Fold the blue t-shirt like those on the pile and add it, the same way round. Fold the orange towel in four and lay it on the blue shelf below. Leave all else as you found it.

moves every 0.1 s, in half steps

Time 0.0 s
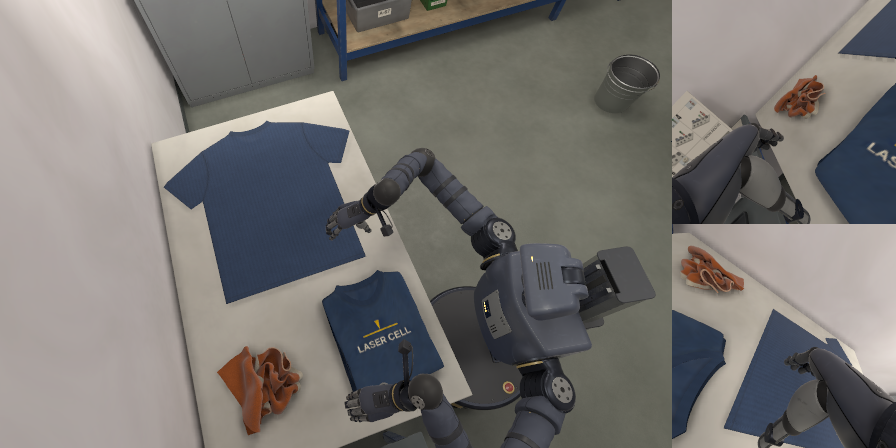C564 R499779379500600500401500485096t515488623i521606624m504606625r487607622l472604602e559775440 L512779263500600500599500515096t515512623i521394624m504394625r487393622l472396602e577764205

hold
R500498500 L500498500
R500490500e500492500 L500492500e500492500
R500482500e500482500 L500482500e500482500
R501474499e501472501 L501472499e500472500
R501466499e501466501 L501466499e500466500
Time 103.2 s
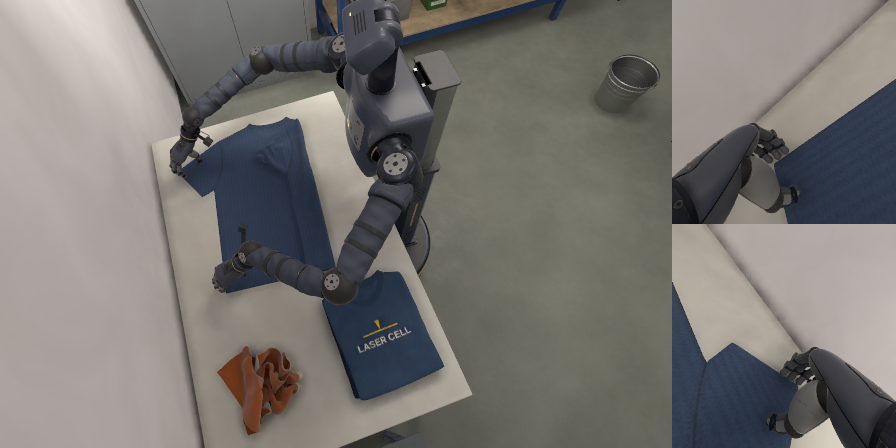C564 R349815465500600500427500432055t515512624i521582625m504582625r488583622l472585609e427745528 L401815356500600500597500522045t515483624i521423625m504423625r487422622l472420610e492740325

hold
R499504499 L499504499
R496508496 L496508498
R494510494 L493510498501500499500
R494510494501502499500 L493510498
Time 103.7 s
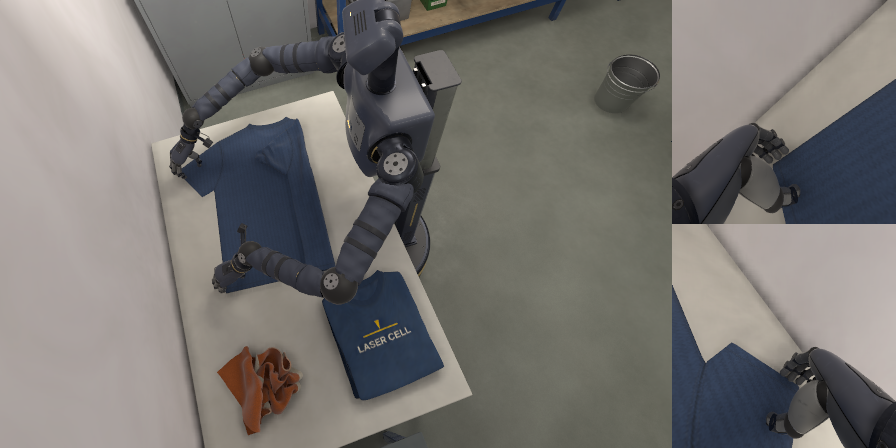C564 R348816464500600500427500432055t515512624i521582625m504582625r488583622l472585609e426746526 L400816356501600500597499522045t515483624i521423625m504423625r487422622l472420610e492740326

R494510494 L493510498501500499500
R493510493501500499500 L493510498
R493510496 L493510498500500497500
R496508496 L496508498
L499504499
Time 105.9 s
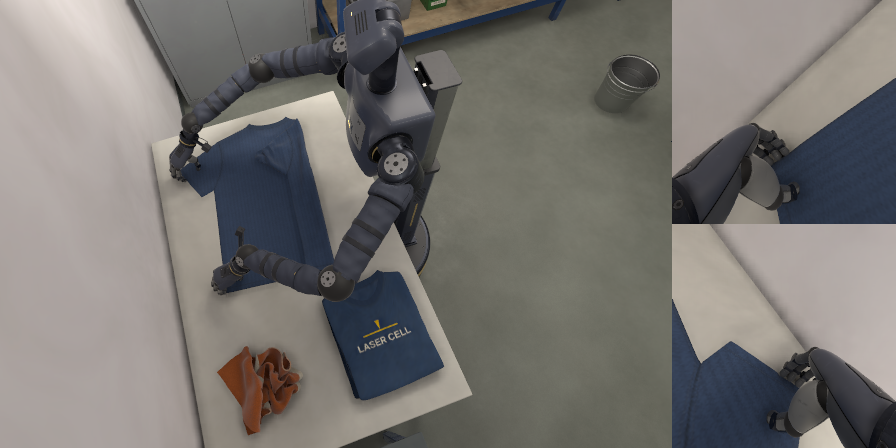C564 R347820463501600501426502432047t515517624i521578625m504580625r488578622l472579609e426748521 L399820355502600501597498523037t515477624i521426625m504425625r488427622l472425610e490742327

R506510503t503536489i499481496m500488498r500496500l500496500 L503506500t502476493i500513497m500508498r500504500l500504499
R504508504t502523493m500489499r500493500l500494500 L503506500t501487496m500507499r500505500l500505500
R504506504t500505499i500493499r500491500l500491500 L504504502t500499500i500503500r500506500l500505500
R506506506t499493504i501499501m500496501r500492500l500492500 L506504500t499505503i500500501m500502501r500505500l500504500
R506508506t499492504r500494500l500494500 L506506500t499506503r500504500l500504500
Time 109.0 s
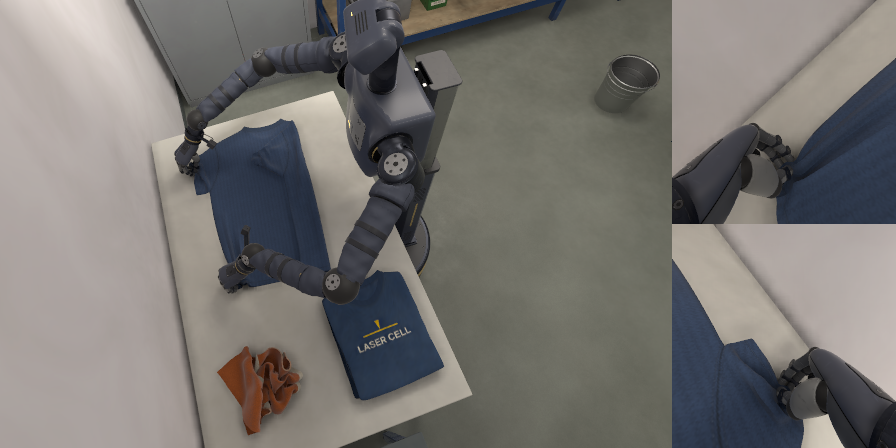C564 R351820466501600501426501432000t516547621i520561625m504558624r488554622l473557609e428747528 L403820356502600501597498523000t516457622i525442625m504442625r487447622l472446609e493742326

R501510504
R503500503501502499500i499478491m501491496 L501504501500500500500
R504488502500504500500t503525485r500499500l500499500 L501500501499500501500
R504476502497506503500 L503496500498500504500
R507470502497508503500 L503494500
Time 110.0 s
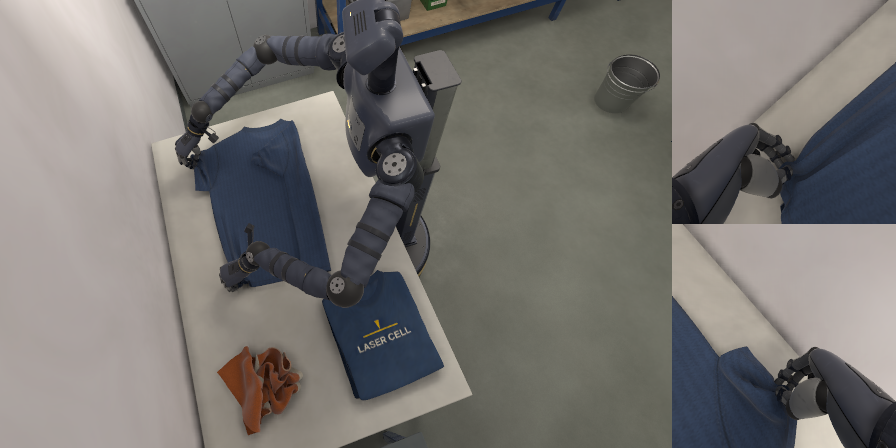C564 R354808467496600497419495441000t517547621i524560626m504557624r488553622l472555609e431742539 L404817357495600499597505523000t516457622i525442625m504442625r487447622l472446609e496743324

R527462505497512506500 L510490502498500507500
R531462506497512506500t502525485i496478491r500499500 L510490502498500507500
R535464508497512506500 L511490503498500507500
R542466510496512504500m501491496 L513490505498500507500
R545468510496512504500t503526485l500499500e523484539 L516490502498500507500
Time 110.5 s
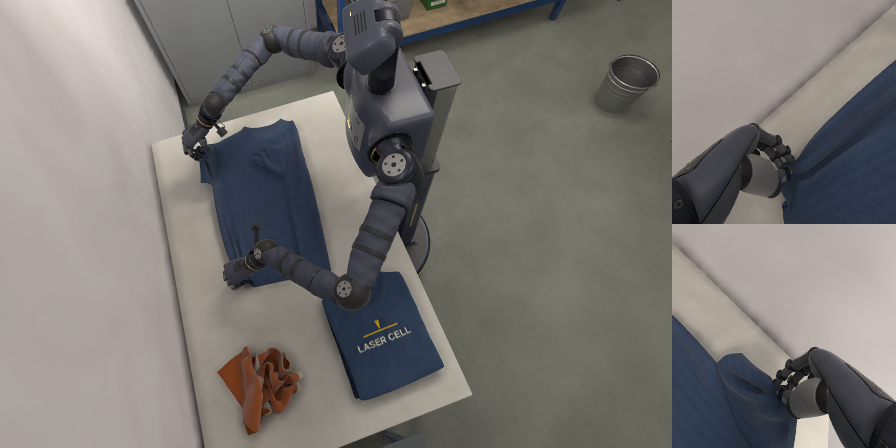C564 R363798469489599495413488451000t517548621i526558626m504557624r488552622l472555609e436740549 L407814357488599498597512523000t516457622i525442625m504442625r487447622l472446609e501743322

R548470510496512507500 L517492503498500507500
R552470511497512508500 L517492503498500507500
R556476513497512506500 L518494502498500507500
R558480514497514506500m500490496r500499500 L520494503498500507500
R559484513498514507500 L518494505497500508500m500512495
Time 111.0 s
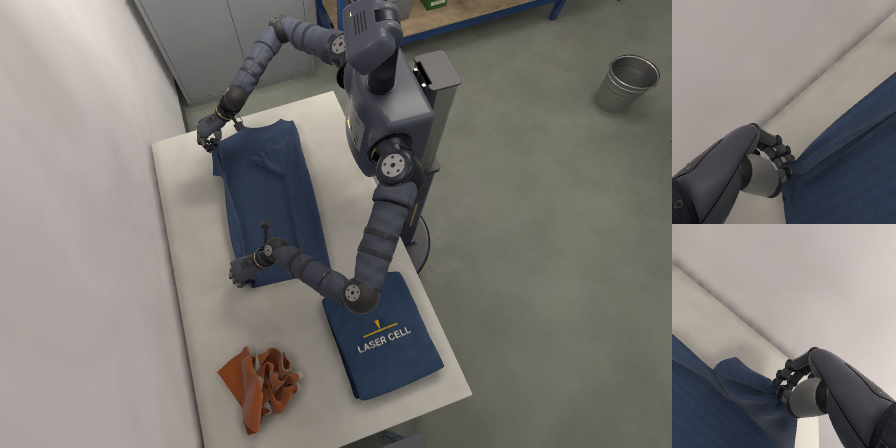C564 R377790473482598493409480463000t517548621i527558626m505557625r488552622l472554609e443738558 L411812358482598496596519522000t516456622i525441625m504441625r487447622l472446609e506744320

R561490511498512507500 L518496505497500508500
R562494513498512507500 L520498503498500507500
R560498514498514507500l500499500 L520500503498500507500
R559504513498514507500t503526485 L520502503497500508500
R559510513498514507500 L518502505498500510500
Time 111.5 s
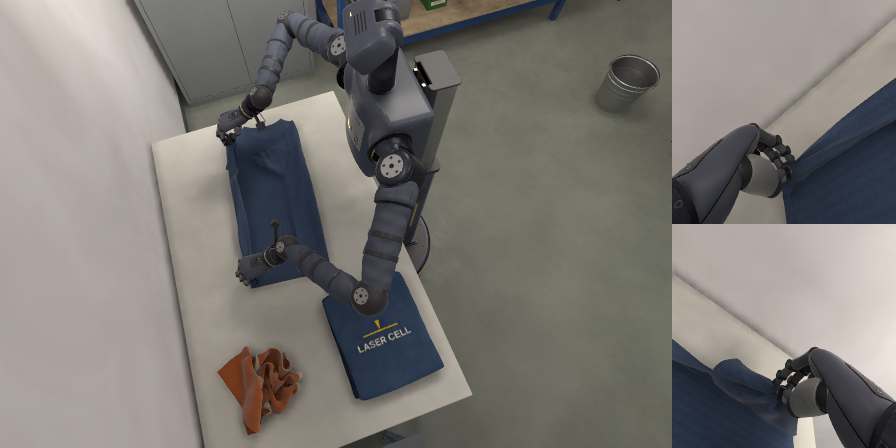C564 R394789476473596494407473475000t517548621i527558626m504557625r488552622l472553609e450739564 L416812359474596493594527522000t516456622i525441625m503442626r487447622l472446609e511746319

R558514511498512507500 L518502505500500508500e516500496
R553518513498512507500 L517504503498500507500r500501500
R549522511498512507500 L514504503498500507500
R546526508500512506500e504520496 L514506503498500507500
R541528508500512506500e503524492 L514508503498500507500
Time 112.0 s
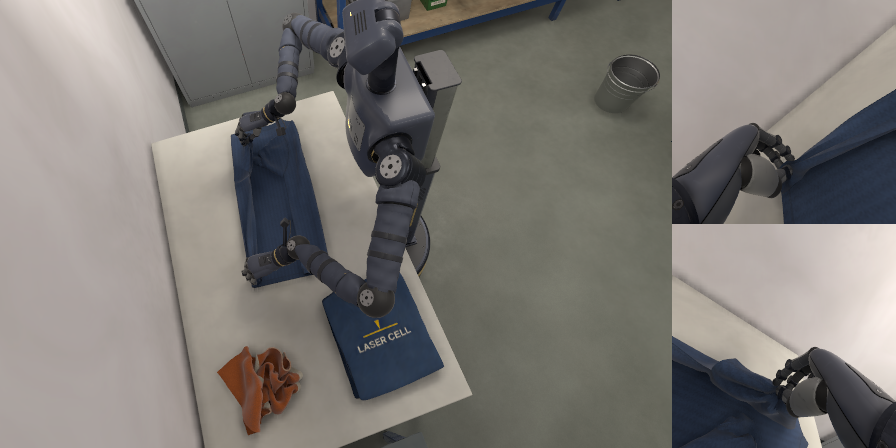C564 R408794480466594496407466487000t517549621i527558626m504557625r488552622l472553609e454743565 L420812360467594492591534522000t516456621i525441625m503441626r487448622l472446609e515747318

R537530507501512507500e502528493 L513508502498502507500
R534532506501512507500 L513508502498500507500
R530532505500512506500 L510508502498500507500
R524534505500510506500 L507510502498500507500
R520534506500510506500 L506508500
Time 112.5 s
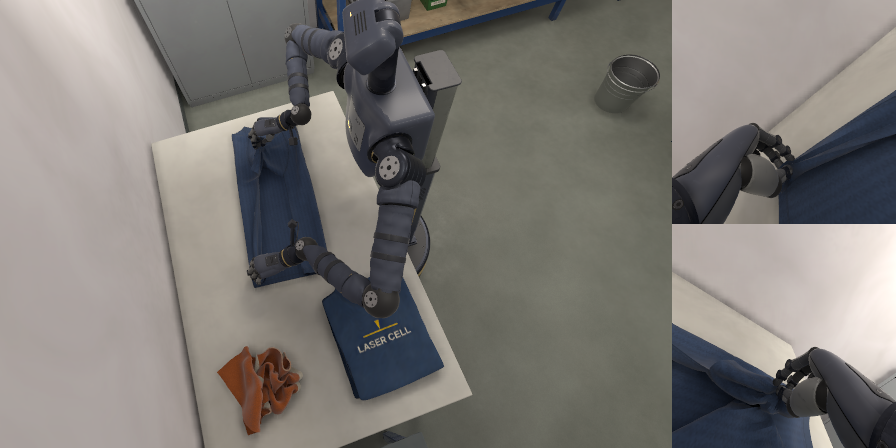C564 R416802482460592500408460497000t517549621i527558626m504557625r488552622l472553609e455752562 L423815360460591491589541521000t516456621i525441625m503441626r487448622l472446609e519749318

R517534503500510506500i493480491 L506508500498500504500
R513532502500510506500 L504508502498500507500
R508530500500508506500 L504510502
R506530500501508504500i495479491 L503508500498500504500
R504526502501508504500 L500506500498500504500
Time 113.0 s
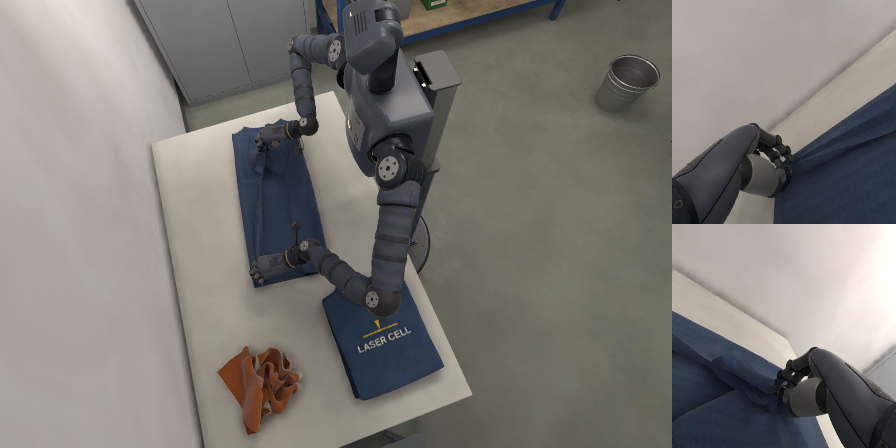C564 R419811482455589503411455505000t516549621i526557626m504557625r488552622l472553609e456760558 L424817361456589490587545520000t516456621i525441626m503441626r487448622l472446609e520752319

R503522500501506504500 L501506501498500504500
R500514500i491485493m501489495
hold
R501500501i492484492 L499500499
Rt506524486i495482492m501487494
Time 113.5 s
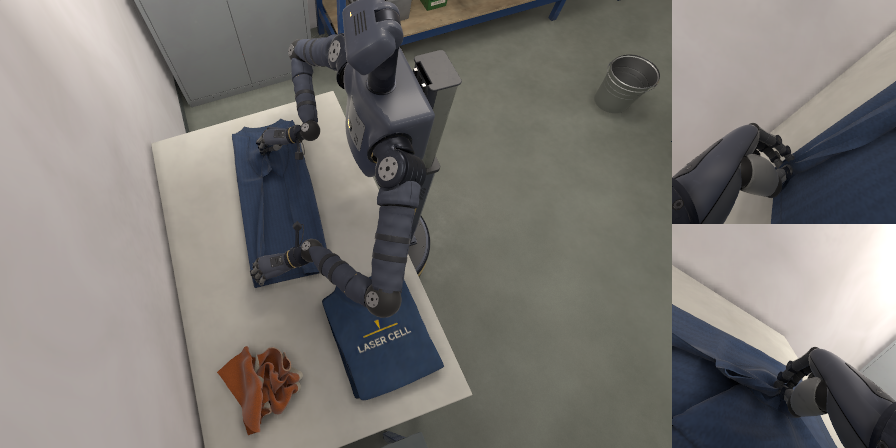C564 R420814482454588505412453507000t513551620i522556625m504560627r488552622l472553609e457763556 L424818361455589489586546520000t516456621i525441626m503441626r487448622l472446609e520753320

Rt507524486i497481491 L500500500
hold
Rr500499500
Ri494485493
Ri494489495m501483492l500499500
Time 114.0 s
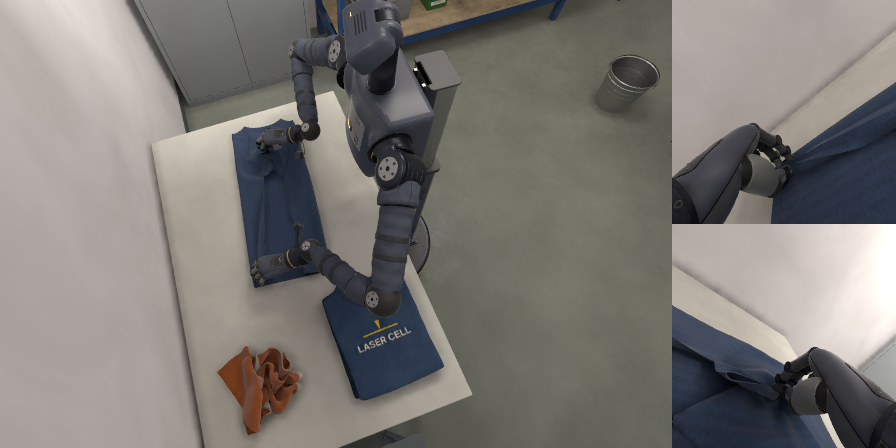C564 R420814483454588505412453507000t513554619i525549623m504563628r488551622l472553609e457763556 L424818361455589489586546520000t516456621i525441626m503441626r487448622l472446609e520753320

hold
Ri496487493
hold
hold
hold
R501498499499500496500 L501498499502500496500t504472485
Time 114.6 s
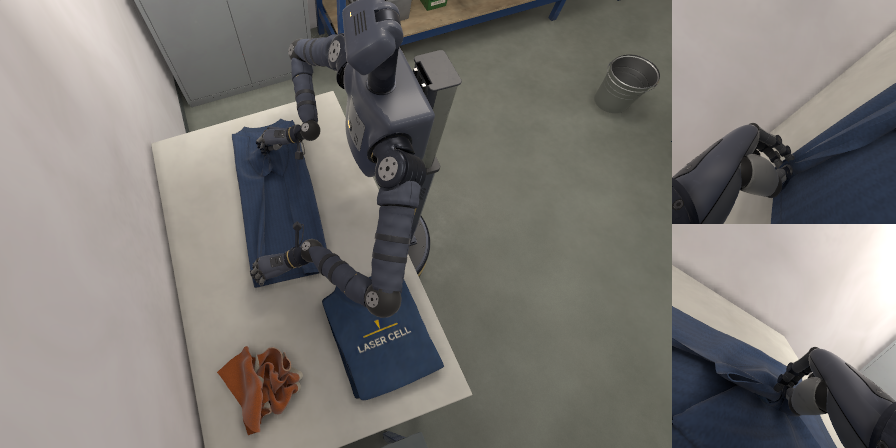C564 R420814482454589505412454507000t511554619i522550624m503563628r488551622l472552609e457763556 L424818361455589489586546520000t516456621i525441626m503441626r487448622l472446609e520753320

R501496499499500493500t507514492i498490495m501484493r500501500l500502500 L503496500503500494500t503478489i495518493m501510495r500499500l500499500
R503494500499498493500t505498501i499499499m501490495r500505500l500506500 L503496500502500493500t501493498i496509497m501505498r500495500l500495500
R503494500499498493500t505484505i499507501m501495497r500507500l500507500 L504496502502500493500t499508502i497501499m501499499r500492499l499492500
R503496500499500493500t505477506i499512502m502499497r500508499l500508500e491488503 L504496502502500493500t500512502i497498499m500497499r500492499l500493500
R503496500500500492500t506475507m502496497r500505500l500505500 L503496500503500492500t500511502r500495500l500495500
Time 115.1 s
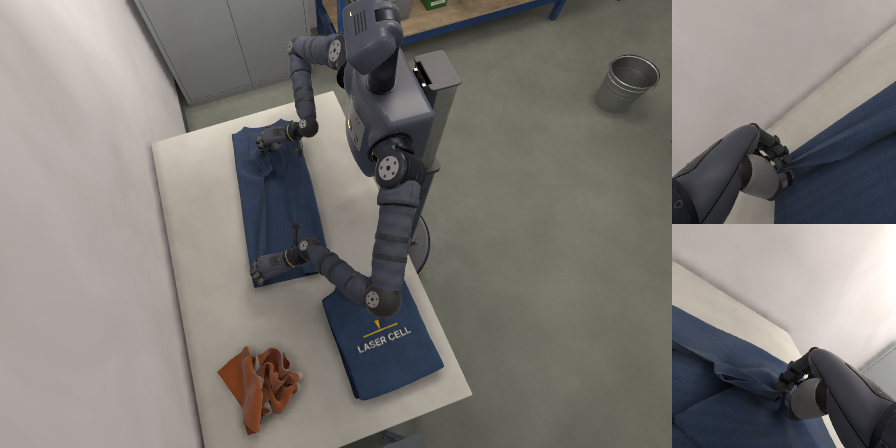C564 R421813482460592504409460507004t512540623i521558625m504562626r488559621l472561609e456761557 L425817361461592491589540521011t515465624i521440625m504439625r487440621l472438609e520750319

R503496500500498492500t509473505i499515502m501501497r500507500l500507500 L501496501503500492500t500512501i499495500m500495500r500495500l501494500
R503494500497498491500t502491501i500505500m500502499r500504500 L501498501502500493500t500506500i500496500r500495500
R503494500497498491500t499497500i500504500m500506501r500506500l500506500 L503496500500500492500i500495500m500496500r500495500l500495500
R503494500499500493500t498501499m500505501r500505500l500505500 L504496502502500493500t500502500i500496500m500496500r500495500l500496500
R503496500500500492500t499499500i500503500m500505501r500505500l500505500 L504496502502500493500t500503500i500496500m500496500r500496500l500496500
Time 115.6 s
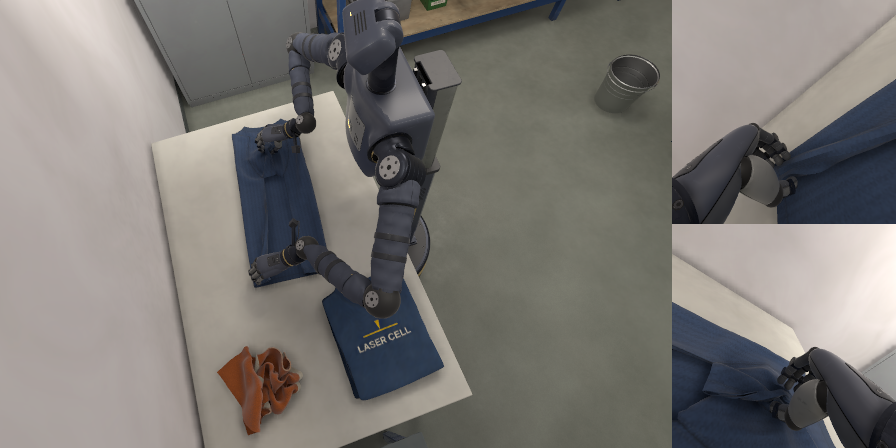C564 R422812482468595502406468507026t515526625i521567626m504567625r487568621l472570609e455758559 L426816361468595493592533522026t515474624i521433625m504433625r487432621l472431609e519748318

R503496500500498492500m500503500r500503500 L503496500503500492500t500504500i500496500m500496500r500496500l500496500
R503496500499498493500t500496500i500504500m500505500r500504500l500504500 L503496500503500492500t500504500i500496500m500496500r500496500l500496500
R503496500499500493500m500503500 L503498500502500493500t500504500i500496500m500496500r500496500l500496500
R503494500500500492500t500495500i500505500m500505500r500505500l500505500 L503496500502500493500t500504500i500496500m500496500r500496500l500496500
R503494500500498492500t500497500i500503500m500503500r500503500l500503500 L503496500502500493500t500504500i500496500m500496500r500496500l500496500
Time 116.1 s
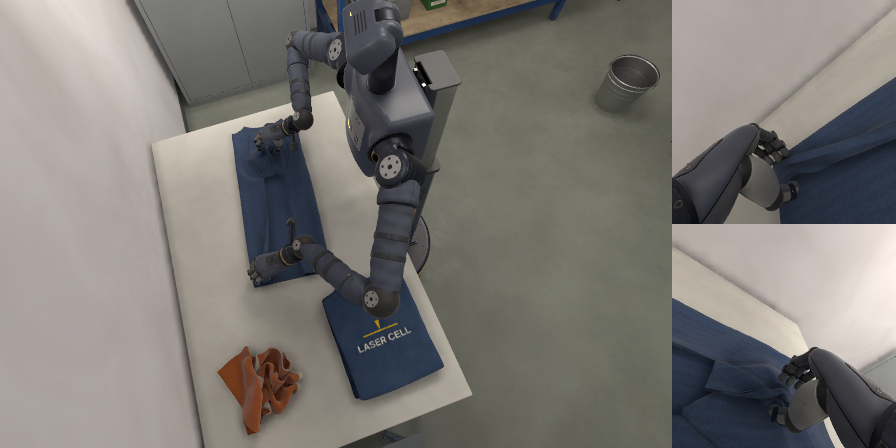C564 R423811482475597502403475506037t515521625i521573626m504573625r487574622l472576609e455756560 L427815361475597495594525522038t515480624i521426625m504426625r487426621l472424609e518746317

R504496499499498493500t500495500i500505500m500505500r500505500l500504500 L503496500500500492500t500504500i500496500m500496500r500496500l500496500
R503496500499500493500r500503500 L503498500500500492500
L501498501502500496500
hold
R501500499
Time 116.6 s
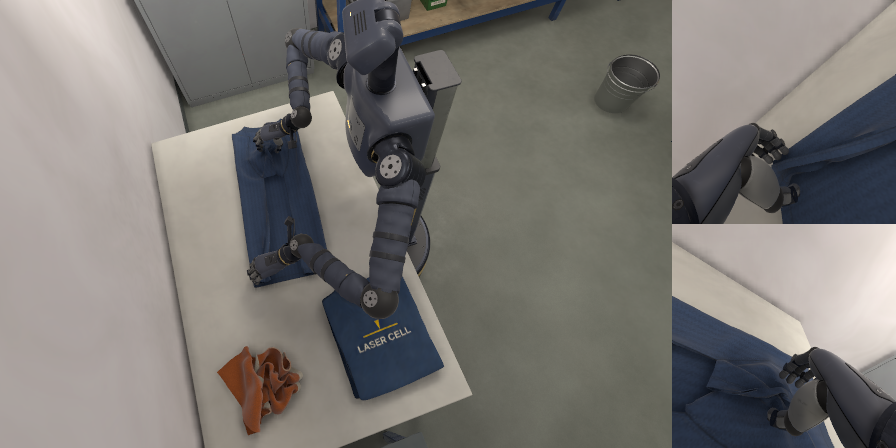C564 R423810482479598501402479505045t515517625i521577626m504577625r487577622l472579609e455755560 L428815361479598495595521522045t515483624i521423625m504423625r487423621l472421609e517745317

hold
hold
hold
R496500501499496496500t500501500i500499500m500499500 L494496500502502493500i500501500m500501500r500501500
R492500500499492493500t500502500r500499500l500499500 L489490500503506486500t500499500i500499500m500501500r500502500l500501500
R490498501500488492500i500498500m500498500 L484486501503508480500t501494500i500502500e472476499
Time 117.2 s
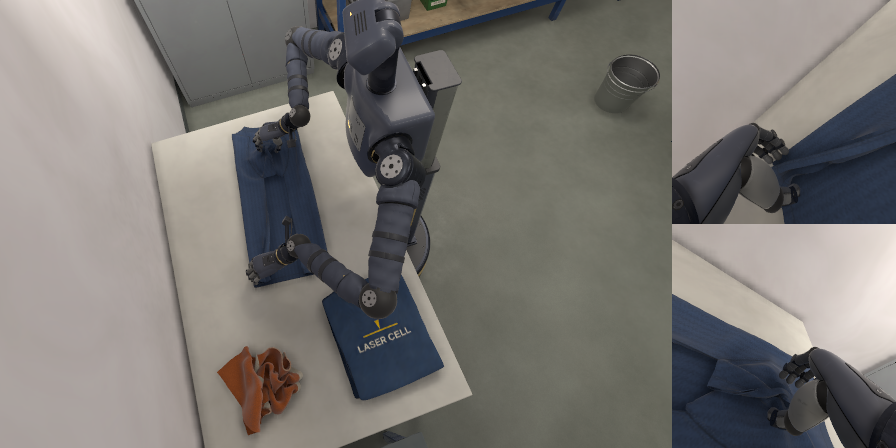C564 R423810482482598500402482503044t515518625i521576626m504576625r487577622l472579609e455753561 L427814361484599497597516521044t515483624i521423625m504424625r487423621l472421609e516743317

R490498498500486492500i500499500m500499500r500498500l500498500 L484488501503506477500t500498500m500502500l500502500e466472499
R490498498500486489500t500505499i500497499m500499499 L486490502505508476500t500496500i500503500l500501500
R492500500500486489500t500501500i500499500m500499500 L487494501505508473500t500501500i500501500r500501500l500501500
R493500501500486489500 L490496501503508475500
R494502500500488489500 L493498501503508475500
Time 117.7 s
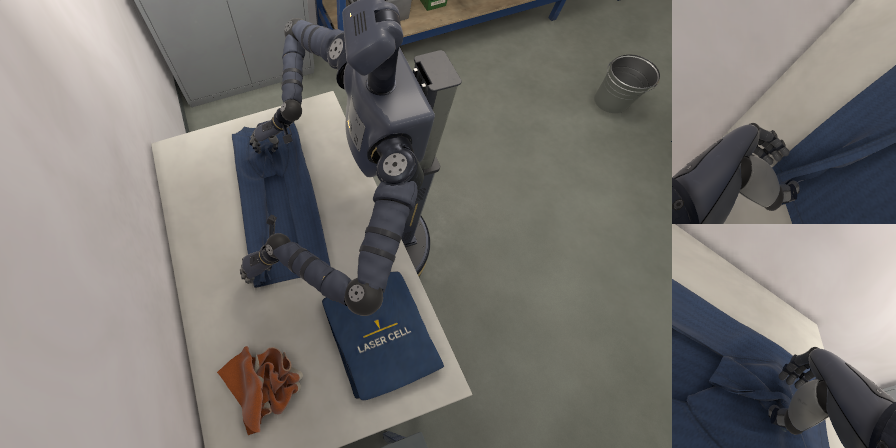C564 R421810482492600499401492489039t515520624i521574625m504575625r487575622l472577609e455747565 L424812362507600501599492514039t515480624i521426625m504426625r487425621l472423609e506737318

R496504498502490490500t500499500 L496504501503506477500
R497508500500490492500 L499508501503506480500
R497510500500492492500 L501512501502506484500
R499510499500494494500t500501500i500499500r500497500l500498500 L501512501500504489500t500498500i500502500m500502500r500502500l500503500
R501506499t500506499i500496499m500498499 Lt500494500
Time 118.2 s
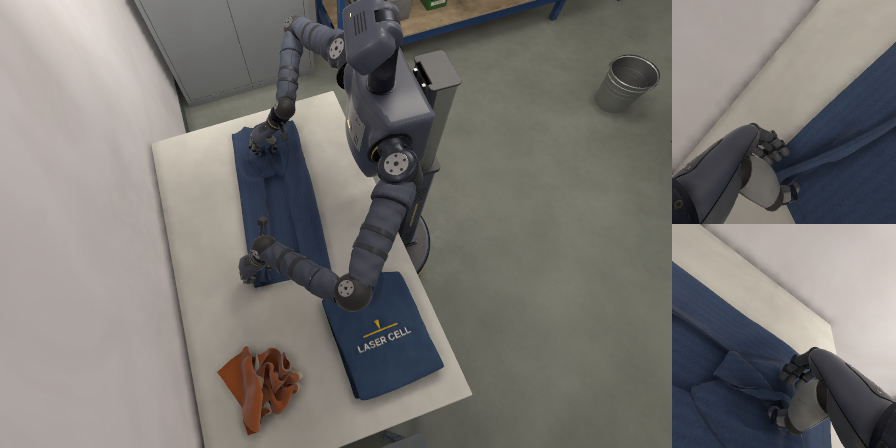C564 R420812482500600499402500481040t515519624i521574626m504575625r487574622l472576609e455745565 L424814363525597502597475508039t515480624i521426625m504426625r487426621l472424609e500736320

R501504501501500499500t500503500i500496500m500497500r500497500l500498500 L503502500t500498500m500503500r500503500l500503500
R501500501t500506499i500497500m500498500r500497500l501497500 Lt500495500i500502500r500504500l500503500
Rt501516496i500492498m500496499r500495500l501495500 L504498499t501486497i500508499m500505499r500505500l500505500
R503500500t500503500i500496500m500495500 Lt500497500i500504500m500504500
Rt500500502i500497501r500495500l500495500 L503498500500500503500t500499501i500503501m500504501r500505500l500505500
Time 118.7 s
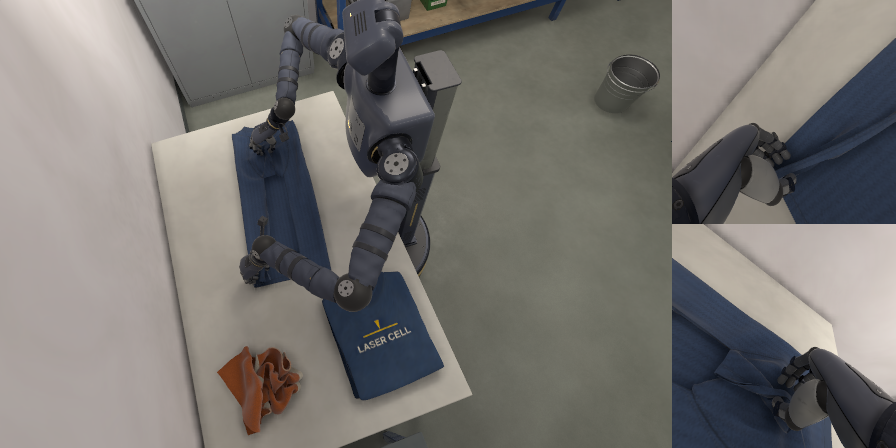C564 R420813482500600500402500481020t516532622i521566624m504569625r487568622l473571609e455745565 L425814362525597502596475508021t516468623i521433625m504432625r487432621l472430609e501736320

Rt499497502i500499501m500497501 Li500502501m500504501
Rt500502500i500496500m500496500r500496500l500495500 L503500500t500498500i500501500m500501500r500505500l500504500
R501500501t500503500m500495500r500497500 L503498500500500503500t501484496i500508498m500505498r500503500
Rt500506498i500497499m500499499r500496500l500495500 L503498500t500496500i500505500m500506500r500504500l500504500
Rt501517495i500492498m500497499r500497500 Lt499499501m500505500
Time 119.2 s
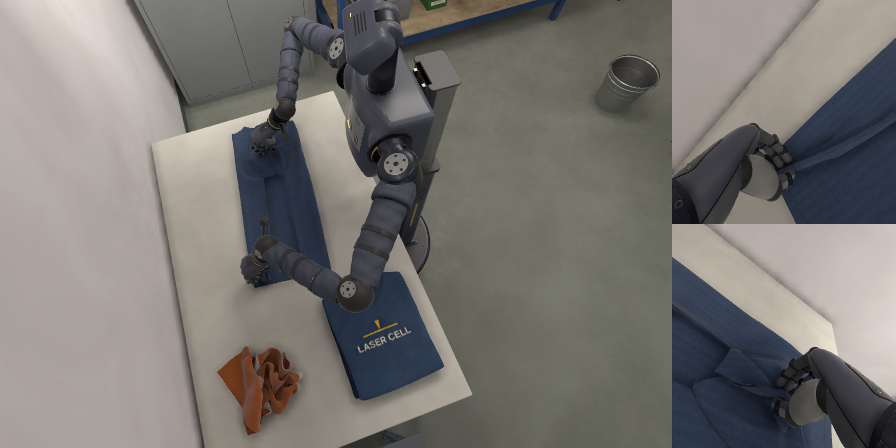C564 R421813482500600500402500481016t515532624i521562625m504563625r487562622l473564609e455745565 L426814362523597502597477508008t516462623i521439625m504438625r487438621l472436609e502736319

R503498500t500502500i500496500m500496500r500495500l500495500 L503500500t499502502i500503501m500504501r500505500l501505500
Rt500497502m500497501l500497500 L503498500500500503500t500499500i500502500m500501500r500506500l501506500
Rt499496503i500499501m500496501r500495500l500494500 L503498500t502483494i500510497m500505498r500506500l500506500
Ri500497500m500496500r500495500l500494500 L503498500t504470486i499516493m500510496r500505500l500505500
Rt500504500i500496500m500495500r500495500l500494500 L504500502t504469483i499518492m500510495
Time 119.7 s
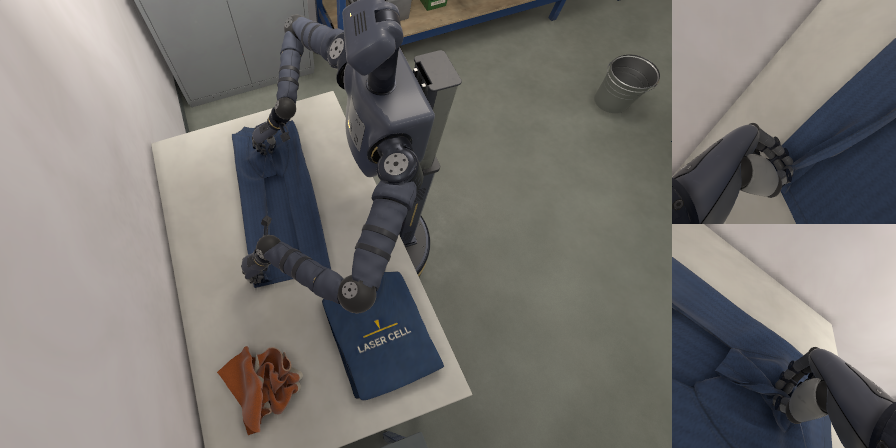C564 R421813482500600500402500481006t515536624i521557625m504558625r487555622l472556610e455745565 L426813362521598502597478508000t515456622i521444625m504445624r487446622l472444609e503736319

Rt500505500i500496500m500495500r500495500l500494500
Rt500505500i500496500m500495500r500495500l500495500 L500500500499500501500m501507497
R501500501t500505500i500495500m500495500r500495500 Lt505475486m501508497r500501500l500501500
Rt500507500i500494500m500494500
Rt500508499i500493498m500494499 Lt505475486
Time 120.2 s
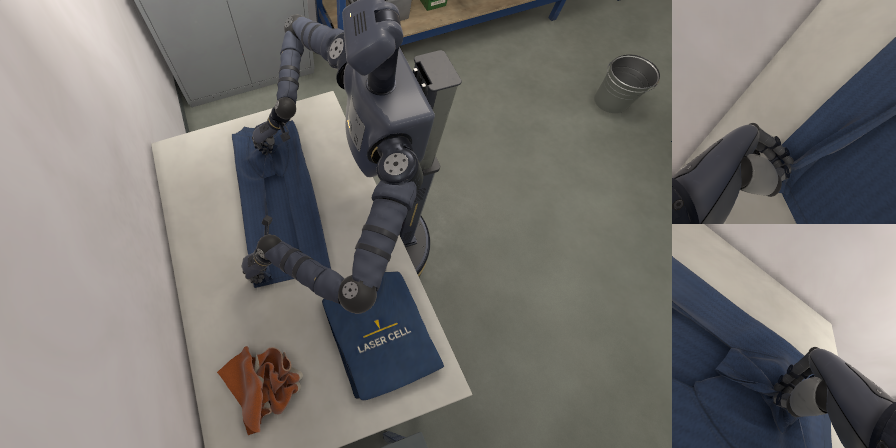C564 R421813482500600500402500481000t515539626i521553626m504552627r487548622l472549610e455745566 L427813362521598501597479508000t515453621i522444625m504446624r487448622l472446609e503736319

Rt501513495i500492497m500495497 Li498518492m501509496r500501500l500501500
Rt503530488i498483493m501490495
Rt505544479i497477489m501487493 Lt504475485
Rt505546477i495478489m501486493 Li492514494r500501500l500501500
hold
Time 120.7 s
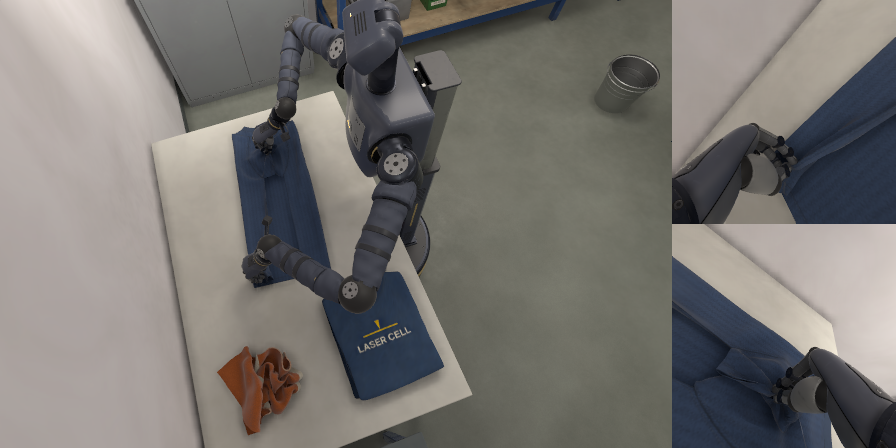C564 R421813482500600500402500481000t514541626i523550625m504551627r487547622l472549610e455745566 L427813362521598502597479508000t515452620i527447624m504446624r487449622l472447609e503736319

Lt504475486i493515493
Ri496477488 Li496517492
Lm501509496
hold
Li496518492m501510496
hold
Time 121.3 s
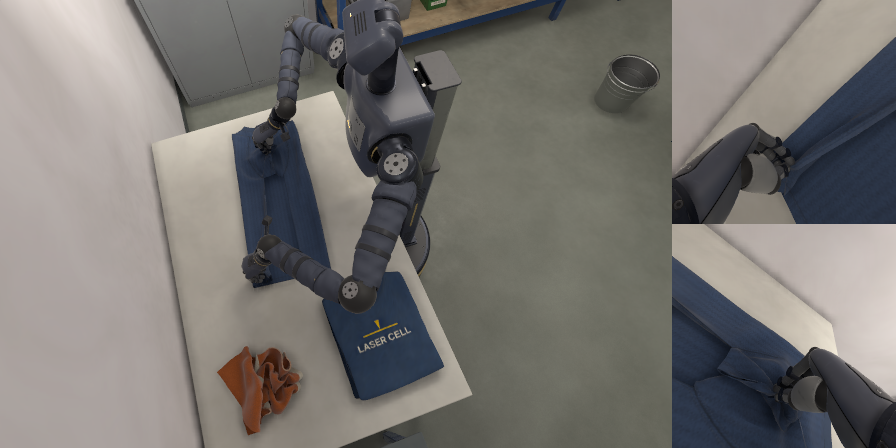C564 R421813482500600500402500481000t514542625i522551626m502552627r487547622l472549610e455745566 L426813363521598502597479508000t515452621i525446625m503446625r487450622l472448609e503736319

Lt505475485r500501500l500501500
Lt505474485i492514493m501511495
Lr500501500
hold
hold
hold
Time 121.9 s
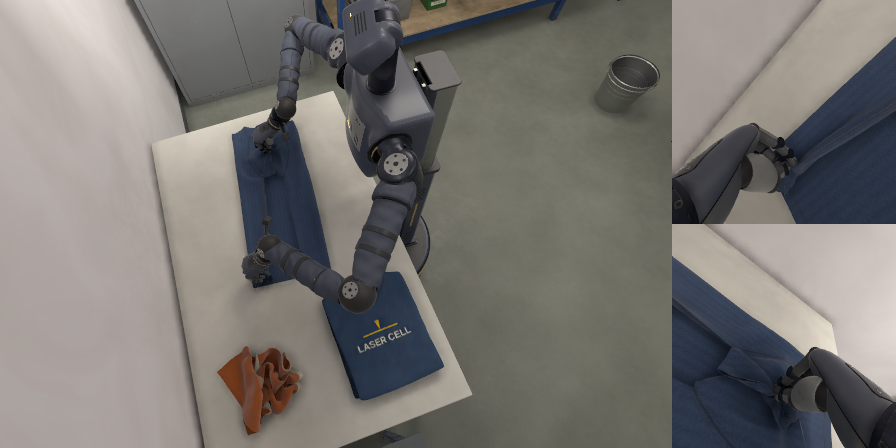C564 R421813482500600500402500481000t514542625i522551626m502552627r487547622l472549610e455745566 L426813363521598502597479508000t515451621i528449624m503446625r487451622l472449609e503736319

R501494499499500501500 L503496500500498503500
R503486500500502503500 L506494500500498506500
R506482500500504506500 L508492500500498508500
R507480499 L510492502500496508500
R508480500498504504500 L510492502498496510500
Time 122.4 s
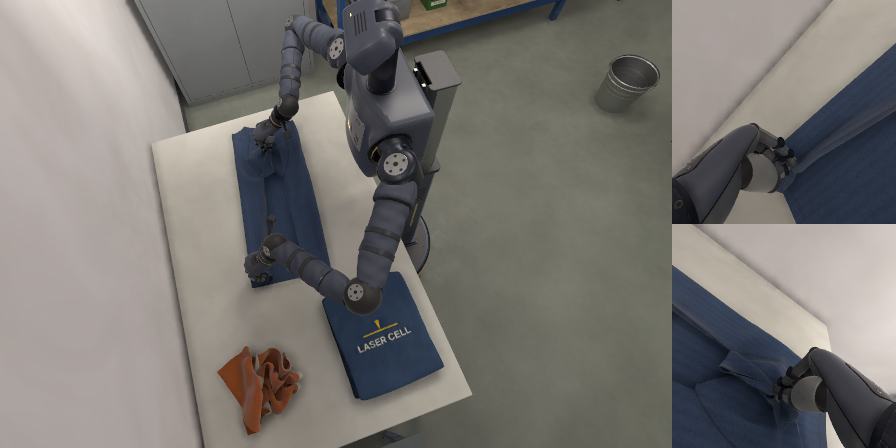C564 R422809482497600499401497483000t514542625i522551626m502552627r487547622l472549610e455745566 L428812363515599502598485511000t515451621i528449624m503446625r487451622l472449609e506736318

R507478502498504507500 L510492502500496511500
R510482502500506508500 L510492499500496511500
R513486499500506508500 L511494500498496513500
R513492499500504508500 L513496502497494514500
R514498500500504508500 L513498502497494514500
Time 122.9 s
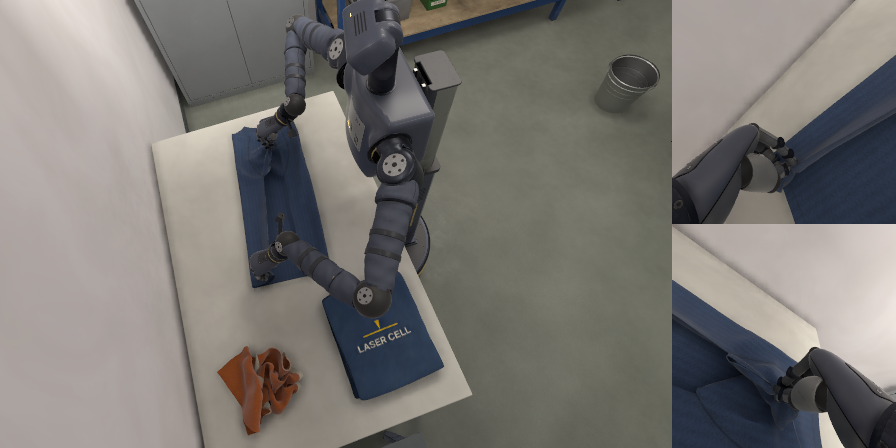C564 R425805482489599499401489488000t514542625i522551626m502552627r487547622l472549610e456745566 L431810363502600500599498515000t515451621i528449624m503446625r487451622l472449609e512737316

R517502503498506510500e502508496 L514500500498496513500
R520504503498508513500 L514502500500496514500
R520506500498508513500 L516506502498494516500
R521510499498508513500 L517508500497494514500
R521510502500506514500 L517508500497494514500e516506499
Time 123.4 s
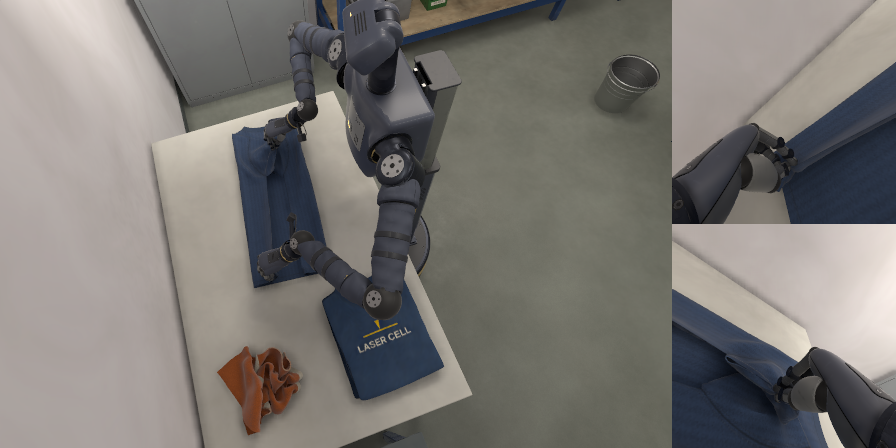C564 R430806483477597498403477495000t514542625i522551626m502552627r487547622l472549610e457750565 L434811363489599498597511520000t515451621i528449624m503446625r487451622l472449609e518740315

R521510502501506513500 L516508502497496514500
R521508502500506511500 L513510502497496514500
R518508502500506511500 L513510502497498514500
R518510502500504511500 L511510500497498514500
R516512502500504511500 L508508500497498514500
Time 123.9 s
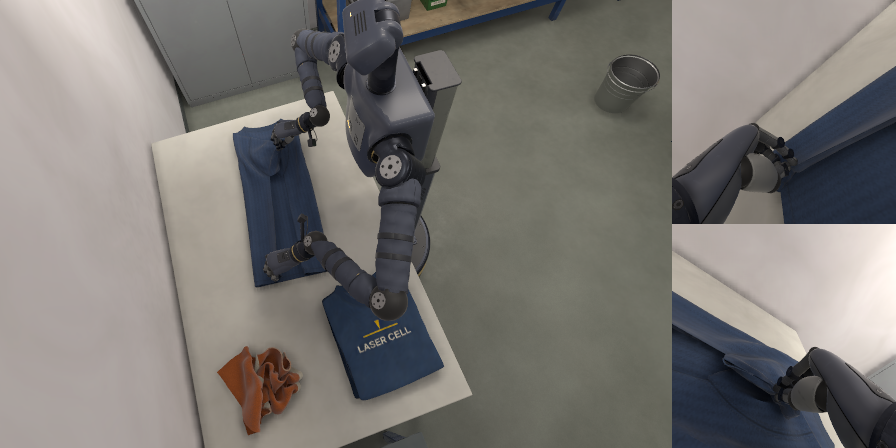C564 R434809483466594499406466499000t514542625i522551626m502552627r487547622l472549610e460757562 L437814363476597495594525522000t515451621i528449624m503446625r487451622l472449609e523743315

R511512500501502510500 L507508502498500513500
R511514500500502508500 L507510502497500511500
R511514500500502508500 L507510502498500510500
R508514500500502506500 L506508500498500510500
R507512499500502506500 L506508500497500508500
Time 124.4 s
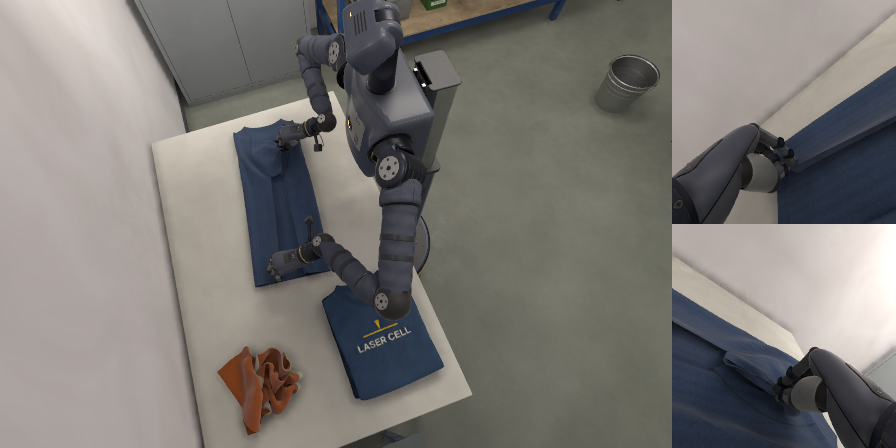C564 R437812483459591500409459501000t514542625i522551626m502552627r487547622l472549610e462762560 L438816364466594492591535521000t515450621i528449624m503446625r487451622l472449609e526746316

R506510500 L504506502498500507500
R503506500500500503500 L501504501
hold
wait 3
R501498501t506540479i496477489m503485492 L501498501t505477486i492513494m502510495
R503496500501500501500t504528487i497485493m502490494r500502500l500502500 L503498500500500497500t503488494i492507497m502505497r500497500l500497500
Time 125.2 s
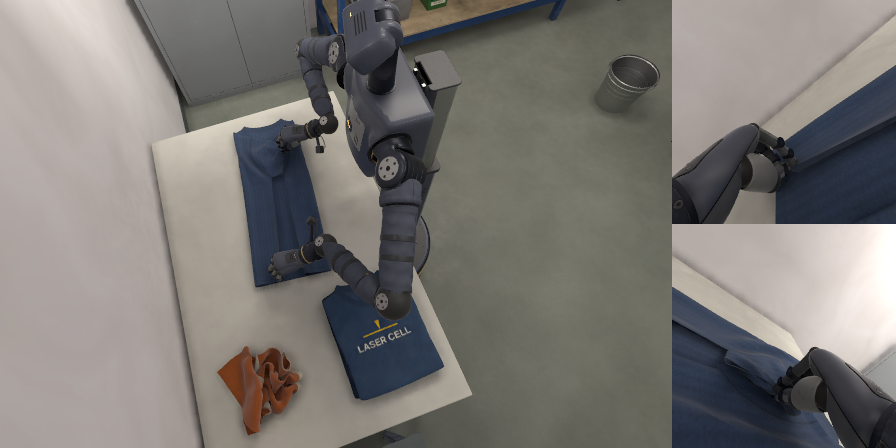C564 R437813483458591500409458501000t513542625i522551626m502552627r487547622l472549610e463764560 L439816364464593492590537521000t514450621i527449624m503446625r487451622l472449609e526747316

R504496502500500503500t502504497i499503500m502503498r500507499l499512501 L503498500t501506501i494498499m501498499r500492500l501494500
R504496499t501501499i497501500m502499498r500504500l500504500 L503496500500500497500t501514504i497495501m500496500l500493500
R504496499500502503500t501490499i495508499m502507498r500508500l500509500 L503496500500500494500t502519504i498492500m500494500r500492500l500492500
R503496500t502493500i497503499m501502499r500504500l501501499 L503496500t502516503i498494500r500494500l500493500
R504496502501500501500t502486499i497512498m501511499r500508500l501506499 L504496502500500497500i499494500m500495500r500493500l500493500
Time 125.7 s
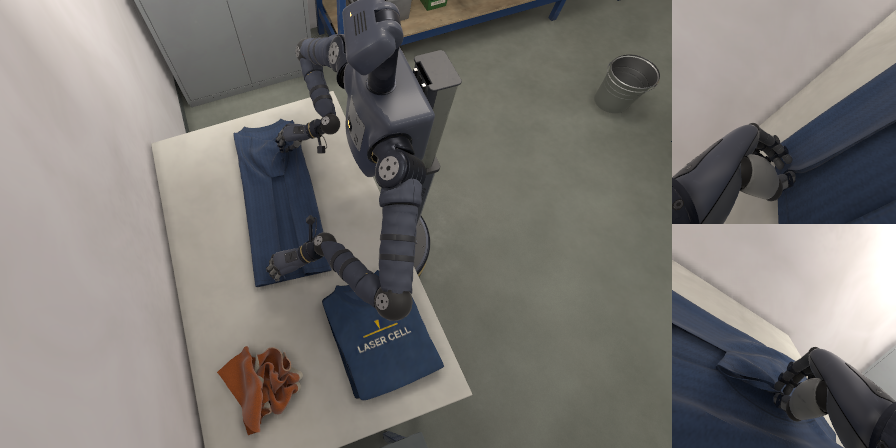C564 R438812483455590501411455502005t515537624i521556625m504557625r487556621l472559610e463765559 L440816364467594492592534521014t515468624i521439625m504439625r487440621l473439609e526746316

R504496502501500501500t500495500i499506500m500504500 L504498502502500496500t500503500l500495500
R503496500500500503500t500494500i500507500m500507500r500509500l500508500 L504498502t500502499i500497500m500496500r500495500l500495500
R504498499t500496501i501505501m500505501r500508500l500508500 L503496500500500497500i500497500m500496500r500496500l500496500
R504498499500500503500t500495500i501505500m500505500r500507500l500507500 L503496500499500496500t500503500i500496500m500496500r500496500l500496500
R503496500500500503500m500503500l500505500 L503496500502500496500t500504500i500496500m500496500r500496500l500496500
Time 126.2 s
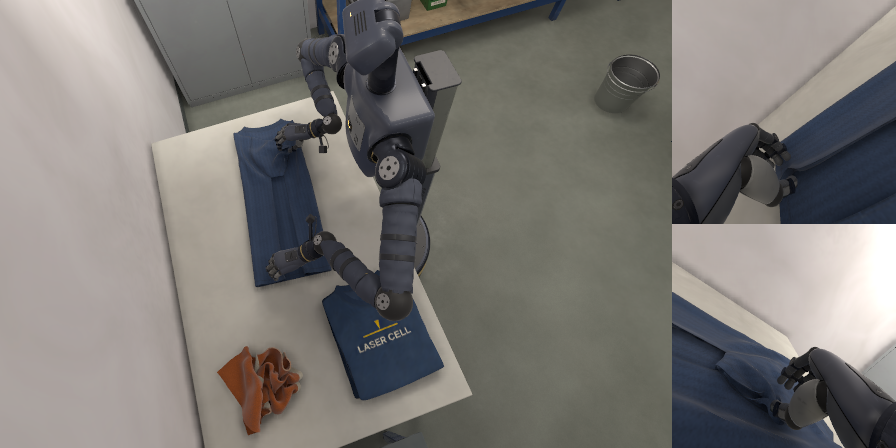C564 R439811483454589501411454502025t515527625i521567625m504567625r487567621l473569609e464765559 L441815364470595493593531521024t515473624i521433625m504433625r487433622l473431609e526745316

R503492500500500506500t500498500i500502500m500502500r500502500 L503494500502500496500
R501486499500498508500t500498500i500502500m500502500r500502500l500502500 L501490501502502496500t500503500i500498500m500498500r500498500l500498500
R500484500501496510500 L501488501500502494500
R500484500501496510500t500498500i500502500m500502500r500502500l500502500 L503488500500502494500t500502500i500498500m500498500r500498500l500498500
R499486499500496508500 L503486500500502494500
